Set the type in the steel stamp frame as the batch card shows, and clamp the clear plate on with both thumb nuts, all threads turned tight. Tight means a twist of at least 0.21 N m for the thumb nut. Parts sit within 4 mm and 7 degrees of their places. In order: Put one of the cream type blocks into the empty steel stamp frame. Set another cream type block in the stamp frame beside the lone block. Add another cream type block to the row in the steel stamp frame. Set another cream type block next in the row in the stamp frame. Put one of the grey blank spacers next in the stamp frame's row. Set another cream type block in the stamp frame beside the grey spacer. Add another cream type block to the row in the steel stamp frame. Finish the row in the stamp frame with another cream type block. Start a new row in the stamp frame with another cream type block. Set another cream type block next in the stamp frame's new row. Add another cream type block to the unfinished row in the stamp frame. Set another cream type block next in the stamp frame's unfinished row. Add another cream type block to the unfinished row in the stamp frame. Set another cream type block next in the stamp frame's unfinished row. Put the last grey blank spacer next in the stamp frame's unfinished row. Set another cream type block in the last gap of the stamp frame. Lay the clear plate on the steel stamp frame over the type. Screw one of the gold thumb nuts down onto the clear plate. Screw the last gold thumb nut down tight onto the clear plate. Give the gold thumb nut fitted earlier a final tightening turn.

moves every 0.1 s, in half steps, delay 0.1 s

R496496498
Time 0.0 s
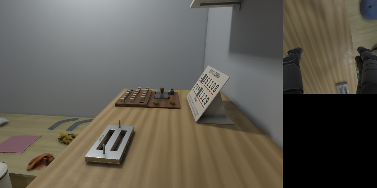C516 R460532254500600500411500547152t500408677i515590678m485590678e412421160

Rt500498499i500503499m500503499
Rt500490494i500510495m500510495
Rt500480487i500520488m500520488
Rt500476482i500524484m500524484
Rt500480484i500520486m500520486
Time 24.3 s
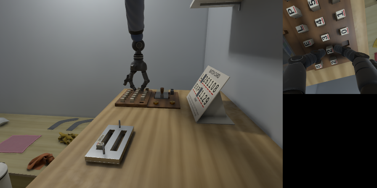C516 R500573529500600500414500550070t500477676i515520678m485618660e495430433

hold
hold
Rt500503500i500497500
Rt500505500i500496500
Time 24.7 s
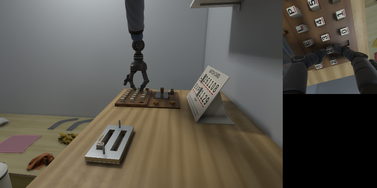C516 R500572529500600500414500550065t500481677i515518678m485618660e495430433

Rt500506500i500495499
Rt500506499i500494498
Rt500505498i500492497
Rt500504497i500492496
R496498498
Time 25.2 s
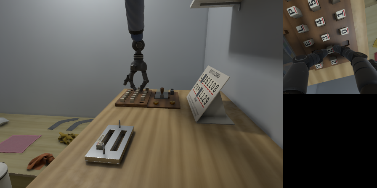C516 R500572528500600500414500550063t500483677i515518679m485618660e495430433

hold
R496492498
R498478499
R498460495
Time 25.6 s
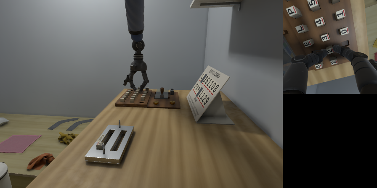C516 R500572529500600500414500550063t500482676i515517678m485618660e495429433

R494442478
R490438455
R487456426
R484480401500502500500
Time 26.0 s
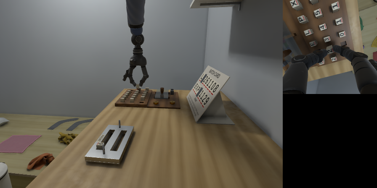C516 R499561523500600501414500551063t500482676i515517678m485618660e501424422

R481494388
R481496388497502501500e528494414
R481498388e526496415
R481498388e520502409
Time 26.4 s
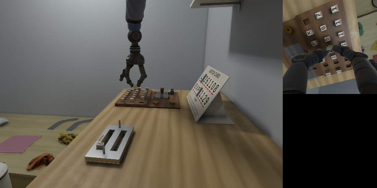C516 R495560500500600501414500552063t500482676i515517678m485618660e508423401

R481498388499502502500e520504402
R481498388
R481496388
R481496388
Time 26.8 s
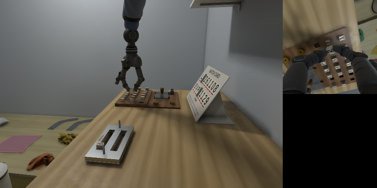C516 R491560476500600501415500552063t500482676i515517678m485618660e511425378

R480496390498502499500
R481498388
R480498390
R482498391499502502500
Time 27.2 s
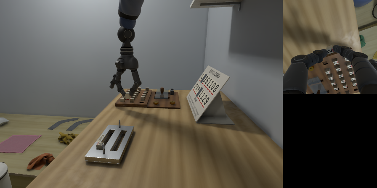C516 R487560453501600500415500553063t500482676i515517678m485618660e511428355

R482498389
R481498387e476516383
R481498388
R480496390500502500500
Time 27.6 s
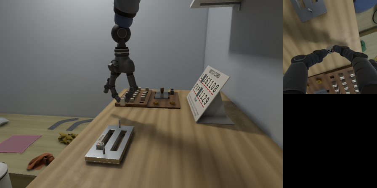C516 R484560430500600500416500554063t500482676i515517678m485618660e506431330

R481498388e460512380
R482496391e453512382
R480498390497502501500e450508385
R481498388e443502384
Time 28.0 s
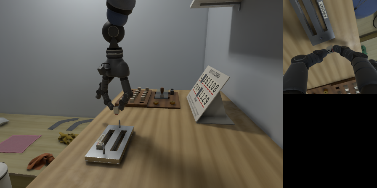C516 R480560407500600501416500555063t500482676i515517678m485618660e496433305

R481498388e434502380
R481498393500502500500e428496384
R482502402e431490399
R486508417e440494424
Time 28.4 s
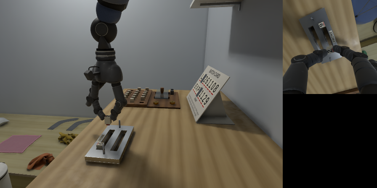C516 R476560384500600500417500556063t500482676i515517678m485618660e482432282

R491518449e463502457
R496526479e487508484
R500518496
R499506502
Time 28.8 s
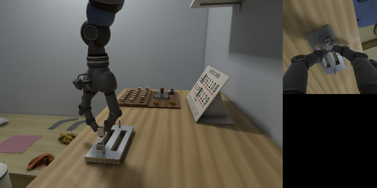C516 R475565374500600500417500556063t500482676i515517678m485618660e477432276

hold
hold
hold
hold
hold
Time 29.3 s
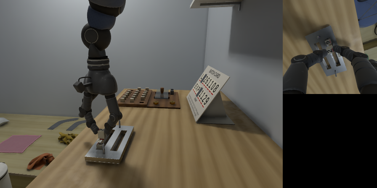C516 R475565374500600500417500556063t500482676i515517678m485618660e477432276

R498500504
hold
hold
hold
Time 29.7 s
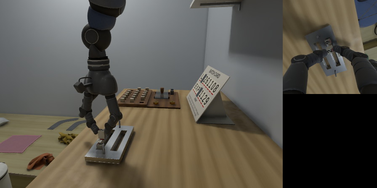C516 R475565374500600500417500556063t500482676i515517678m485618660e477433277

R497500501
R497504501500502500500
R498508499
R498510499
R497510501501500498500
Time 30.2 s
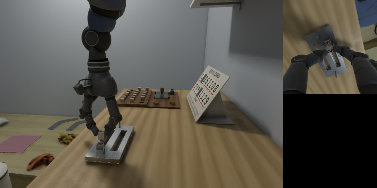C516 R475567374500600500418500557063t500482676i515517678m485618660e478433277

R499508502
R499508502
R497508501
R497508501
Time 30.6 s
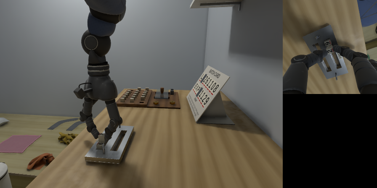C516 R475570374501600500418500557063t500482676i515517678m485618660e478433278

R497508501e499508497
R497508501e498512499
R498508499
R499506497
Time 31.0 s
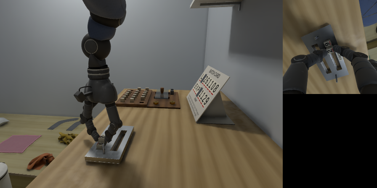C516 R475572374501600500418500557063t500482676i515517678m485618660e478435278

R497504497
R497502497
R497498497
R497498497
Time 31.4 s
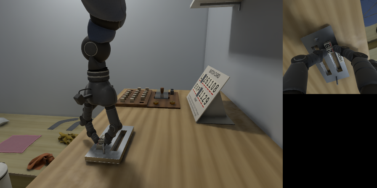C516 R475573373501600500418500557063t500482676i515517678m485618660e478435277

R498500499
R499502502
hold
hold
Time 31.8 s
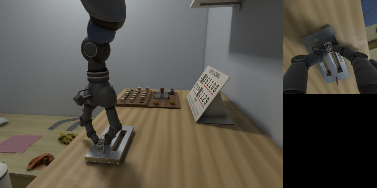C516 R475573373501600500418500557063t500482676i515517678m485618660e478435278

hold
R497498501t500491500i500503500
Rt500490499i500505500
Ri500507500
Ri500504500
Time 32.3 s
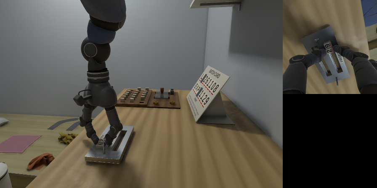C516 R475574373501600500418500557072t500475676i515520678m485618660e478435278

Rt500501501i500500501
Rt500503501i500498500
hold
hold
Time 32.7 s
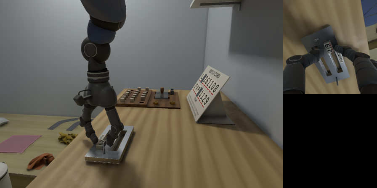C516 R475574373501600500418500557073t500474676i515521678m485618660e478435278

Rt500501500
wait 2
R498472504
R499448513e497488492
R499446545e522496531
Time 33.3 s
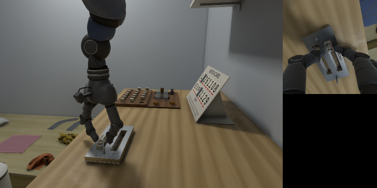C516 R475568374501600501418500557071t500476676i515521678m485618660e478433277

R501460582e555504572
R502478611500498500500e576504606
R502492617e577504624
R502498617497498501500e575504628
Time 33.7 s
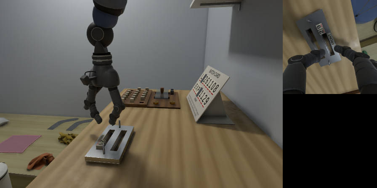C516 R475563394501600501417500556071t500476676i515521678m485618660e491433296

R503498616
R501496615500496500500
R501496615
R500496612
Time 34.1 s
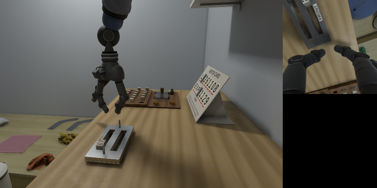C516 R477563419500600500416500554071t500476676i515521678m485618660e505431325

R502496613500498500500
R502496613
R502496613502498501500
R501496610
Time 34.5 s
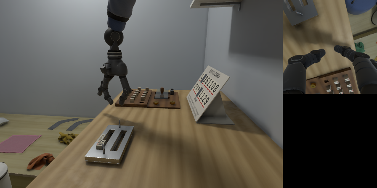C516 R477563443500600499415500553071t500476676i515521678m485618660e511428353

R502496611501498498500e508484618
R502496613501496498500e502482624
R502496613e496482615
R502498600
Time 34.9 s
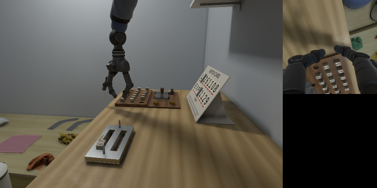C516 R478564467500600499414500552071t500476676i515521678m485618660e511425379

R500500584
R498510558502498501500
R500518532e493520534
R499512513e498518510
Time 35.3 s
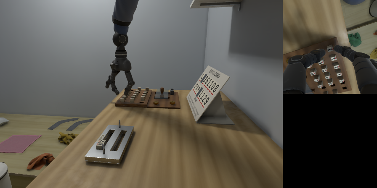C516 R479566481499600499414500551071t500476676i515521678m485618660e509425392

R497502501501500498500
hold
hold
hold
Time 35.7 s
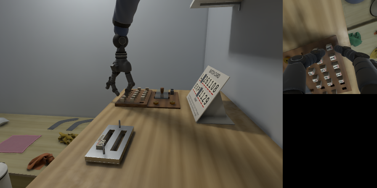C516 R479567481500600500414500551071t500476676i515521678m485618660e509426393

hold
R499498497
R498496495
R498496495
hold
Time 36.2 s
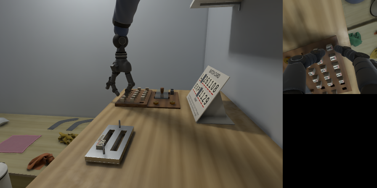C516 R479567481500600500414500551071t500476676i515521678m485618660e509426392

hold
R498508499
R501518498
R501520498
R499518497
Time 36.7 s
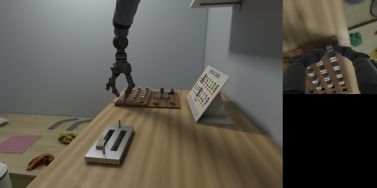C516 R479570481500600499414500551071t500476676i515521678m485618660e509427393

R496514498
R496508498
hold
hold
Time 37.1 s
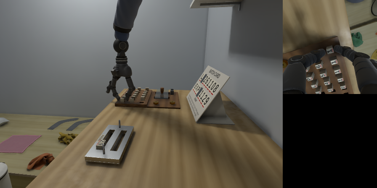C516 R479573481500600500414500551071t500476676i515521678m485618660e509428394

hold
Rt500506500i500496500
hold
hold
hold
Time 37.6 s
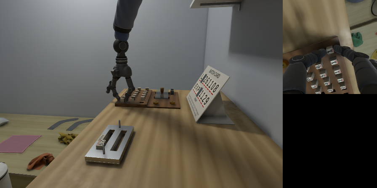C516 R479573481500600500414500551066t500480677i515518678m485618660e509428394

Rt500503500i500497500
Rt500504500i500495500
Rt500505500i500494500
Rt500505499i500493499
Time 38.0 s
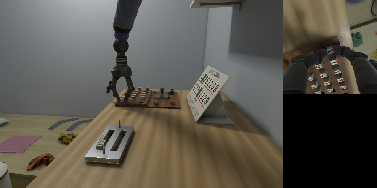C516 R479573481500600500414500551064t500482677i515518679m485618660e509428394

Rt500505498i500492498
Rt500505497i500492496
hold
hold
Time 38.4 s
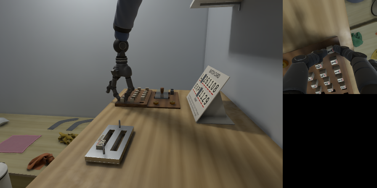C516 R479573481500600500414500551063t500482677i515517679m485618660e509428394

R498480499
R498460495
R497442481
R497438460
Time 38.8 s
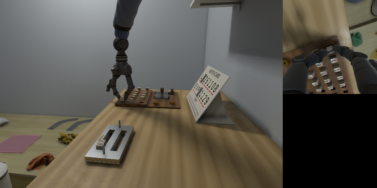C516 R479568480500600500414500551063t500482676i515517678m485618660e510427390

R496456431
R495478407500502500500
R494494392
R494498392
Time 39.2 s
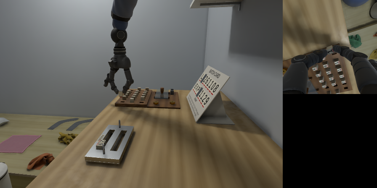C516 R479560465500600500414500552063t500482676i515517678m485618660e511427370

R494498392500502500500
R493498394
R493498394499502502500
R494498392497502501500e481508387
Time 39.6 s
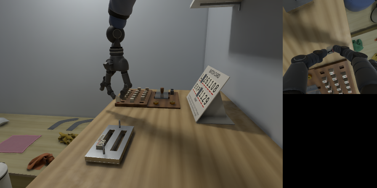C516 R478560442500600501415500552063t500482676i515517678m485618660e510429347

R496496393498502499500e477512381
R493496394500502500500
R494498392500502500500
R494498392e456506379
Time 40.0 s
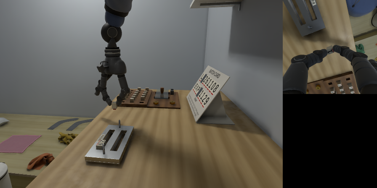C516 R477560420500600501416500554063t500482676i515517678m485618660e503431321

R495498394498504499500e452508384
R493498394e446506383
R495498394e441496385
R495498396500502500500e433494384
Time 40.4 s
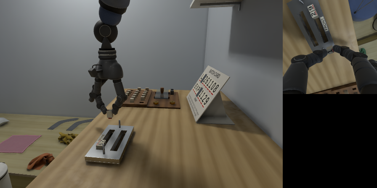C516 R476560397500600500417500555063t500482676i515517678m485618660e492431296

R495502407e436492398
R493510422e445498424
R496520451
R499526480
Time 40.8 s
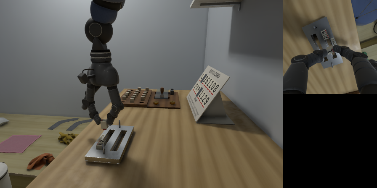C516 R475562379500600501417500556063t500482676i515517678m485618660e480431280

R501518498
hold
hold
hold
